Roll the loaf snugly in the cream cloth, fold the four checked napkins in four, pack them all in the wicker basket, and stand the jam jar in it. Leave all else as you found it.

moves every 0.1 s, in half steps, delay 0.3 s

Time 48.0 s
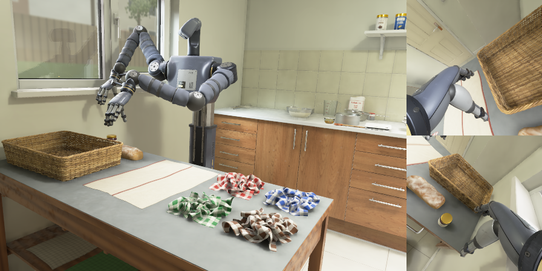C512 R366554697500600500456500410096t515488623i521606624m504606625r487607622l472604602e397448770 L405563589500600500544500590096t515512623i521394624m504394625r487393622l472396602e494540611

hold
L510498498
L526494493500498500500
L548490489500494500500
L568486485500494500500
L578484480500494500500e563500469
L578482480500492500500e571480460
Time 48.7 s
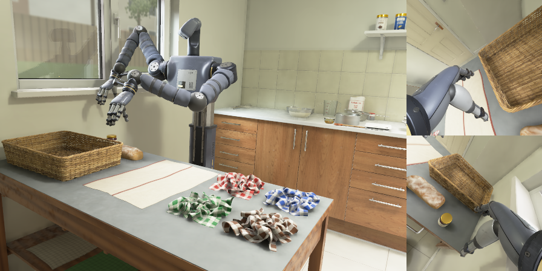C512 R366554698500600500456500410096t515488623i521606624m504606625r487607622l472604602e397448769 L409562589500600500543500590096t515512623i521394624m504394625r487393622l472396602e496540610

L578482480500492500500e573468458
L578482482502492498500e571476468
L578482482502494498500
L576482480502494500500
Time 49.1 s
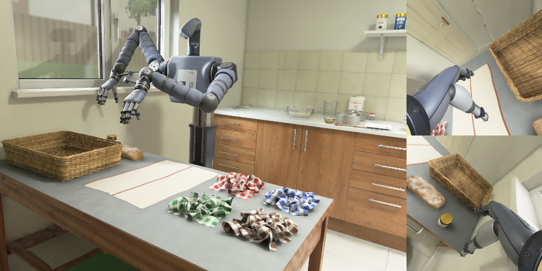C512 R366554697500600500456500410096t515488623i521606624m504606625r487607622l472604602e397448769 L423559585499600499539501592096t515512623i521394624m504394625r487393622l472396602e509540603

L578484480500492500500
L578484480500492500500
L578484482500492498500
L578484482500492498500
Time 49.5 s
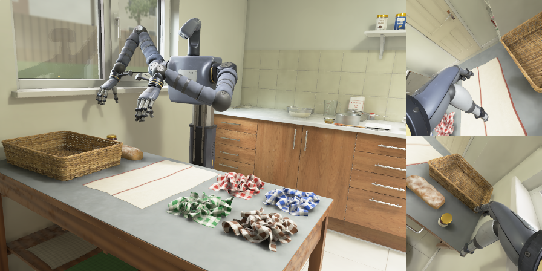C512 R366554697500600500456500410096t515488623i521606624m504606625r487607622l472604602e397448769 L442555581499600500534500594096t515512623i521394624m504394625r487393622l472396602e524537599

L576482480500494500500e568488498
L576482480502494500500e568486500
L578482480502492500500e566486505
L578484482500492498500
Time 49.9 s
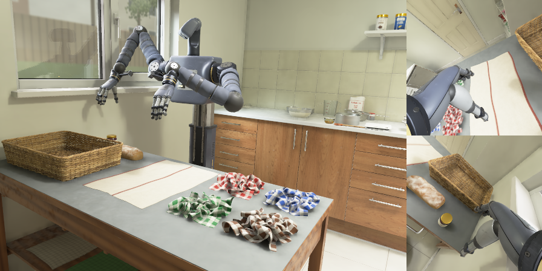C512 R366554697500600500456500410096t515488623i521606624m504606625r487607622l472604602e397448769 L459552577500600500528500596096t515512623i521394624m504394625r487393622l472396602e538537598

L578484482500492498500
L578484482500494500500
L578482480500494500500
L578482480500492500500
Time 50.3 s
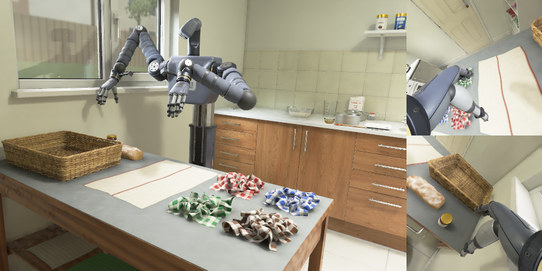C512 R366554697500600500456500410096t515488623i521606624m504606625r487607622l472604602e397447769 L476548572500600500523500597096t515512623i521394624m504394625r487393622l472396602e553534599

L576484482500492500500
L576484482500492500500
L578482480500492498500
L578482480500494498500
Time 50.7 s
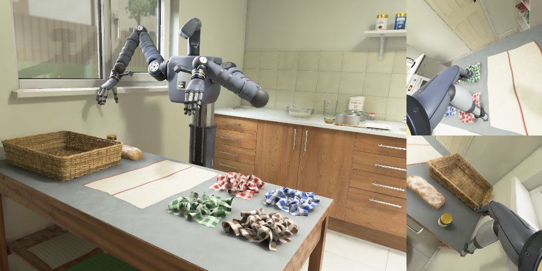C512 R366554697500600500456500410096t515488623i521606624m504606625r487607622l472604602e397448769 L492544568499600500518500598096t515512623i521394624m504394625r487393622l472396602e568531603

L578484480500492500500
L578484482500492500500e563462539
L578482482500492500500e559462541
L578482482500494500500e553466543
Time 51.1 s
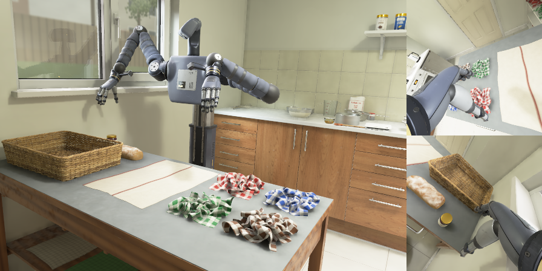C512 R366554697500600500456500410096t515488623i521606624m504606625r487607622l472604602e397448769 L509541564500600500512500599096t515512623i521394624m504394625r487393622l472396602e581527609

L576484480502494500500e547466541
L576482480500492500500e545466543
L578482480500492500500
L578484482500492500500
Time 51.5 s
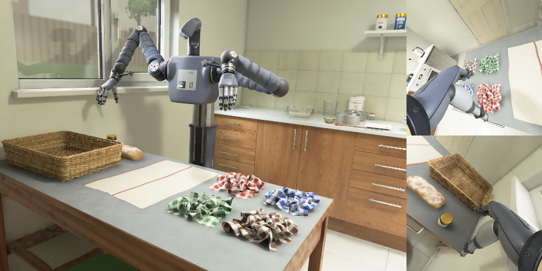C512 R366554697500600500456500410096t515488623i521606624m504606625r487607622l472604602e397448770 L526537560500600500507500600096t515512623i521394624m504394625r487393622l472396602e594519618

L578482482500492500500
L578482482500492500500
L576482480500492500500
L576484480500492498500
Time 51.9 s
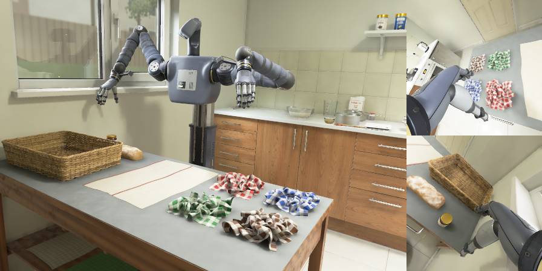C512 R366554697500600500456500410096t515488623i521606624m504606625r487607622l472604602e397447769 L540534557500600500502500600096t515512623i521394624m504394625r487393622l472396602e603511627

L568486483500494498500
L552488489498496500500
L530494493
L512498498500498500500
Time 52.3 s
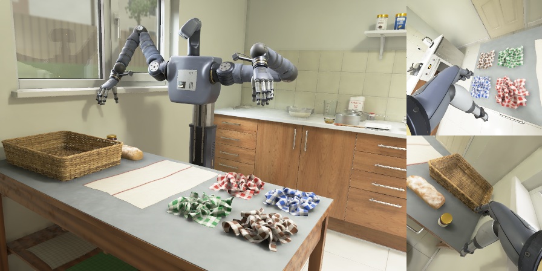C512 R366554697500600500456500410096t515488623i521606624m504606625r487607622l472604602e397447769 L559530552500600501495499600096t515512623i521394624m504394625r487393622l472396602e608502636

hold
hold
hold
Rt500499499i500502499
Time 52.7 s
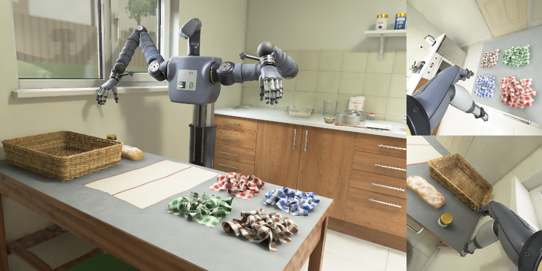C512 R367554698500600500456500410096t515488623i521606624m504606625r487607622l472604602e397447769 L565529551500600500494500600096t515512623i521394624m504394625r487393622l472396602e610498639

Rt500492497i500509496m500505498r500503499
Rt498485492i500517490m500512493r500509495l499505497 L500498500
Rt499480487i500522484m500520486r500515490l499511492
Rt500484487i500517488m500515489r500516488l498517485
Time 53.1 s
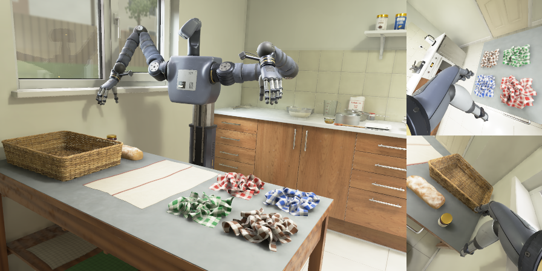C512 R366554697500600500456500410096t515488623i521606624m504606625r487607622l472604602e397447769 L565529551500600500494500600096t515512623i521394624m504394625r487393622l472396602e610498639

Rt500491491i500510490m500510491
Rt501496495i500504495m500506495r500509493
Rr500506495l499504495
Rt501500500i500498501m500500501r500502499l500502498
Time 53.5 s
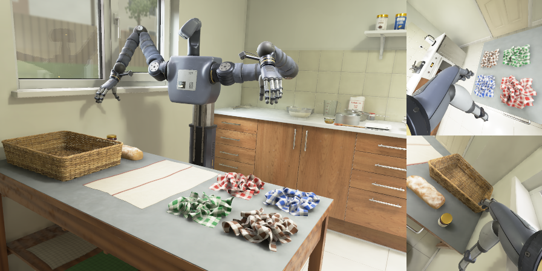C512 R366554697500600500456500410096t514466609i521628610m504626612r487623611l470618592e397447769 L565529551500600500494500600096t515512623i521394624m504394625r487393622l472396602e609498639

R500506492500502500500t500507507i500488510m500490509r500489509l502495505 L492504504500502500500
R498516480500504500500t500512510m500488510 L482510510500504500500
R493528464500508500500t500511509i500494505m500494505r500494504 L468518521500508500500
R487538448500510500500t500505504i500498501m500498500r500497502l500497503 L455524527500510500500
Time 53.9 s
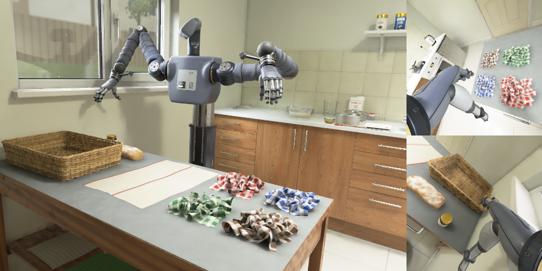C512 R366554697500600500455500410096t515464607i521628608m504629610r487629606l470622587e397447769 L564529551500600500494500600096t515512623i521394624m504394625r487393622l472396602e609498639

R487544436500512500500t500504501i500494502m500497500l500498502 L445528531500512500500
R489544432500514500500t500496497i500498502m500497502 L445530529500512500500
R499540434500512502500t500499499i500499501m500498502 L449532527500514500500
R513536440500508502500t500504502i500498501m500499501 L451532529500514500500
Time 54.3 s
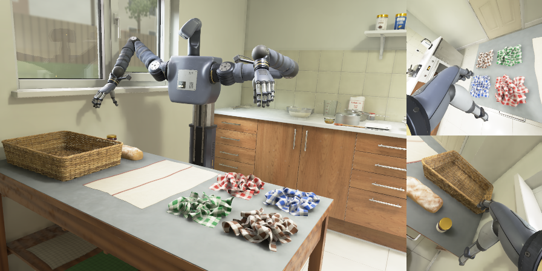C512 R365561689500600500450500413096t515476617i521619616m504620617r487619614l472616593e385465776 L557533556500600500500500600096t515512623i521394624m504394625r487393622l472396602e610497640

R500500500500500500500t500518507i500490503m500495501 L500500500500500500500
Rt501529508i500485505m500491502 L518484490
R496502502t501526506i500488504
Rt501518503i500493502
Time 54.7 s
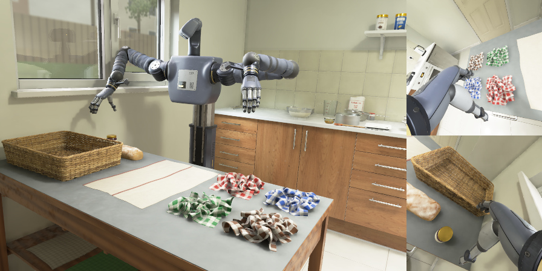C512 R365566680500600500445500416096t515476616i521616618m504617619r487618615l472615594e372481772 L547539561500600500509500600096t515512623i521394624m504394625r487393622l472396602e609498639

Rt500510501i500497501
Rt499472493i500514496m500506500r500497502l500497503
Rt499468492i500516494m500509498r500499500l500499500
Rt499474492i500513495l500500499
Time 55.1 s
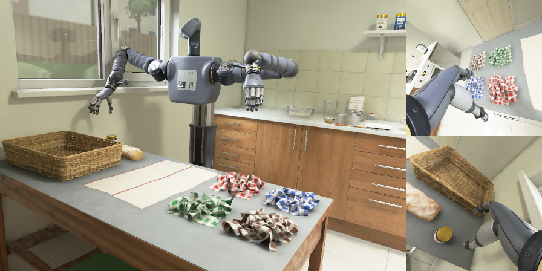C512 R364566680500600500445500417082t516507625i521601623m504609621r487618615l472615594e372481772 L550537560500600500506500600096t515512623i521394624m504394625r487393622l472396602e610497640

Rr500502499
Rl500501500 B500500502
Rt500499500l500499501 B500500508
Rl500500501 B500500517
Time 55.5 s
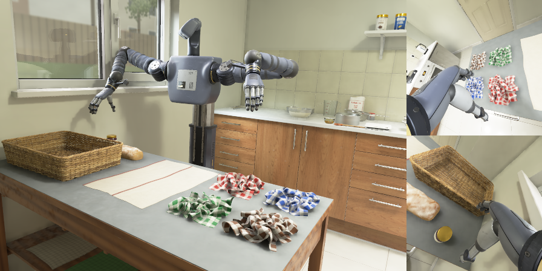C512 R364566680500600500445500417096t515479618i521615618m504616619r487617615l472613595e372481772 L550537560500600500506500600096t515512623i521394624m504394625r487393622l472396602e610497640

B500500526
R498502496l500501499 B500500534
R498502496 L498500498 B500500541
B500500547
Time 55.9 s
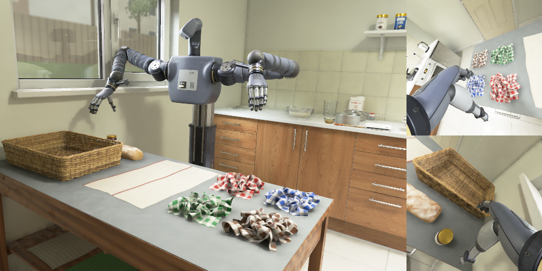C512 R365566676500600500447500415096t515477617i521617618m504617619r487618615l472614595e371481770 L555537562500600500503500600096t515512623i521394624m504394625r487393622l472396602e611497642

B500500553
R502498500 L504500502 B500500559
B500500565
B500500570
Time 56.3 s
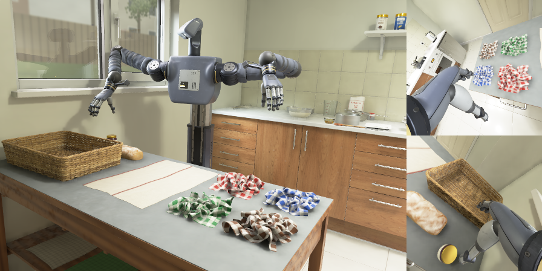C512 R371566659500600500459500409096t515477617i521617618m504617619r487618615l472614594e365481754 L574537571500600500490500600096t515512623i521394624m504394625r487393622l472396602e619497657

L500500502 B500500574
R502500500 B500500577
B500500580
B500500582
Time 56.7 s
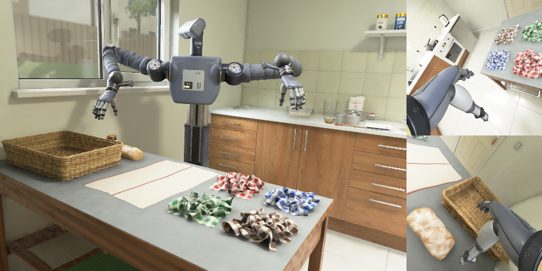C512 R382566639500600500475500403096t515477617i521617618m504617619r487618615l472614594e359481729 L598537587500600500473500596096t515512623i521394624m504394625r487393622l472396602e628497683

B500500584
B500500584
B500500584
B500500582
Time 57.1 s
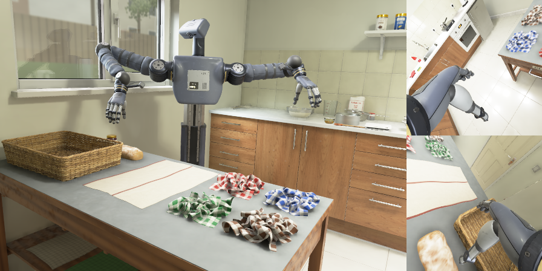C512 R407566613500600500502500400096t515477617i521617618m504617619r487618615l472614594e360482697 L628537620500600500448500586096t515512623i521394624m504394625r487393622l472396602e631496716

B500500581
B500500578
B500500575
B500500570
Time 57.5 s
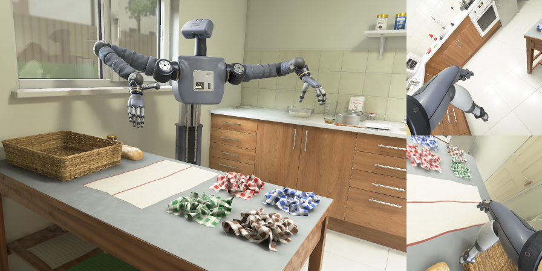C512 R435566595500600500527500404096t515477617i521617618m504617619r487618615l472614594e368482664 L647537657500600500429500570096t515512623i521394624m504394625r487393622l472396602e627496751

B500500565
B500500560
B500500554
R498500500 L500500498 B500500548
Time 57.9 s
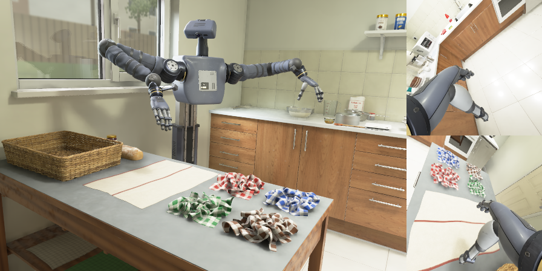C512 R463566585500600500547500412096t515477617i521617618m504617619r487618615l472614594e383482638 L656537692500600500415500553096t515512623i521394624m504394625r487393622l472396602e615496780

B500500540
B500500533
B500500526
R498500500 L500498498 B500500518
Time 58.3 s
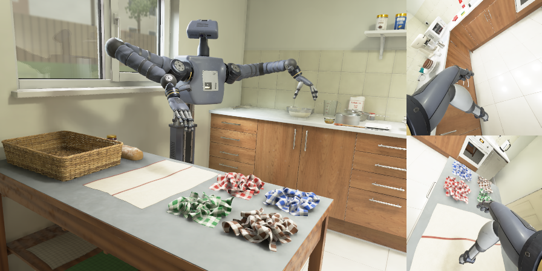C512 R481566582500600500559500419096t515477617i521617618m504617619r487618615l472614594e397481621 L658537715500600500408500540096t515512623i521394624m504394625r487393622l472396602e603496799

R496500500 L500498496 B500500510
B502500503
B510500500
B521500499
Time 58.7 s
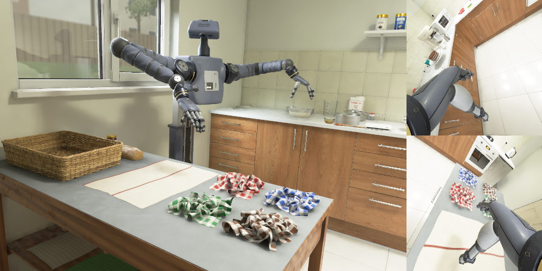C512 R493566582500600500566500425096t515477617i521617618m504617619r487618615l472614594e405481613 L658537729500600500405500532096t515512623i521394624m504394625r487393622l472396602e596497808

B532500499
B543500499
B552500500
B558500500
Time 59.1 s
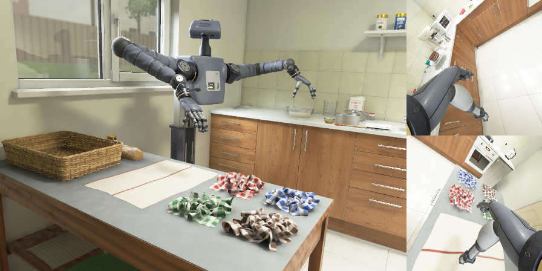C512 R496566578500600500566500425096t515477617i521617618m504617619r487618615l472614594e409481610 L661536726501600500405501532096t515512623i521394624m504394625r487393622l472396602e599497806

R502500498 B563500500
B566500500
B566500500
B564500500
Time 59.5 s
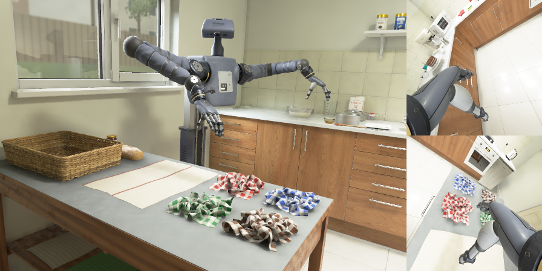C512 R514566562500600500566500425096t515477617i521617618m504617619r487618615l472614594e425481596 L679537710500600500405500532096t515512623i521394624m504394625r487393622l472396602e615497791

B560500500
B554500500
B546500500
B537500500
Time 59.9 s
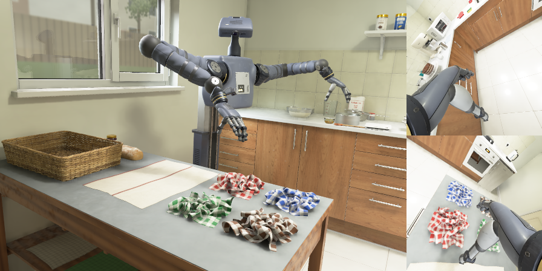C512 R536566543500600500566500425096t515477617i521617618m504617619r487618615l472614594e446481578 L701537691500600500405500532096t515512623i521394624m504394625r487393622l472396602e636497773

B526500500
B515500500
B505500499
B500500494
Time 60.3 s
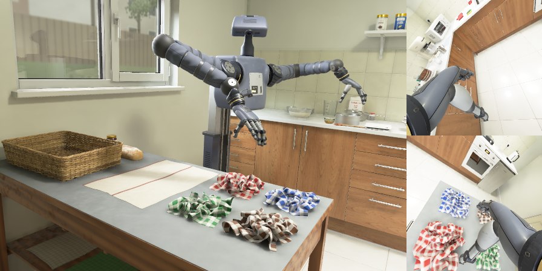C512 R550566531500600500566501425096t515477617i521617618m504617619r487618615l472614594e461481564 L715537679500600501405500532096t515512623i521394624m504394625r487393622l472396602e651497759

B499500487
L498500500 B500500479
B500500471
R500502498 L502502496 B500500464
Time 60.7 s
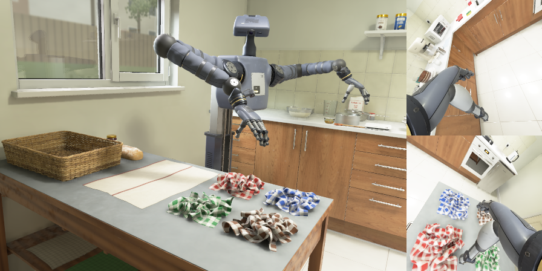C512 R549566530500600500565500424096t515477617i521617618m504617619r487618615l472614594e464481562 L716537676500600500406500533096t515512623i521394624m504394625r487393622l472396602e655497756

L500500498 B500500458
L498498500 B500500452
B500500446
L500500498 B500500440
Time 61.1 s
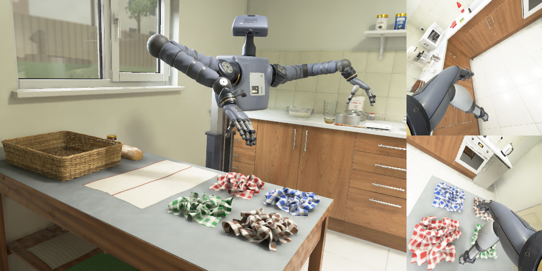C512 R537566530500600500558500418096t515477617i521617618m504617619r487618615l472614594e456481569 L717537660500600500409500542096t515512623i521394624m504394625r487393622l472396602e662497747

R498500498 B500500435
B500500431
L498498500 B500500427
B500500424
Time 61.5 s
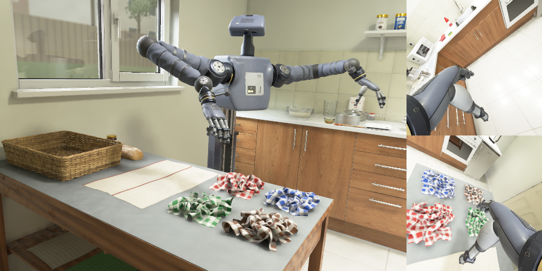C512 R515566535500600500543500410096t515477617i521617618m504617619r487618615l472614594e442481586 L714537632500600500417500556096t515512623i521394624m504394625r487393622l472396602e674498728

B500500420
B500500418
B500500416
L500500500 B500500416
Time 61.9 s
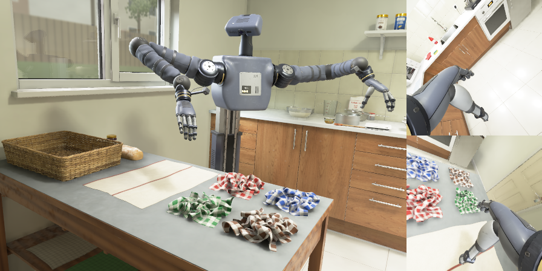C512 R487566546500600500522500403096t515477617i521617618m504617619r487618615l472614594e428480612 L703537597500600500432500573096t515512623i521394624m504394625r487393622l472396602e685498700

B500500415
B500500416
B500500417
B500500418
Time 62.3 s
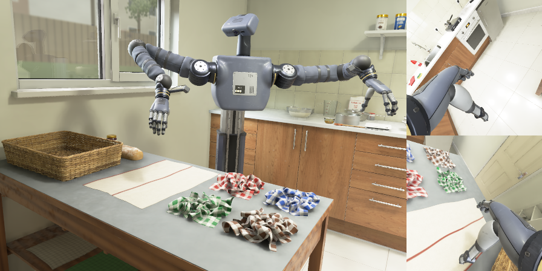C512 R460566565500600500497500400096t515477617i521617618m504617619r487618615l472614594e419480644 L681537561500600500452500588096t515512623i521394624m504394625r487393622l472396602e690498665

B500500420
B500500424
B500500428
B500500431
